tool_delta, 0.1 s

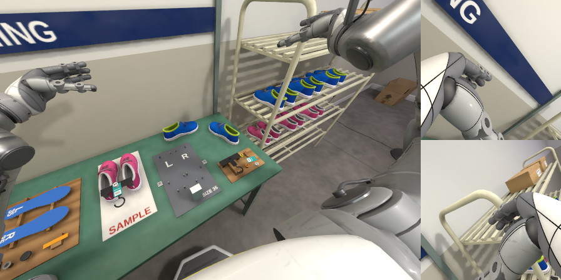R 236 72 488, -53 32 78, 76 -23 61, 88, tips 10 -2 134, 25 104 136, 6 103 135, -11 103 131. L -339 151 389, 80 7 60, 60 7 -80, 104, tips 9 10 133, 25 -112 135, 7 -113 135, -11 -113 131. Base. Camera 624, 0 72 70, 100 0 0

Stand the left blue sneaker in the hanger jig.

R518461503515495489494t500502500i500499500m500498500r500499500 L500500500500500500500
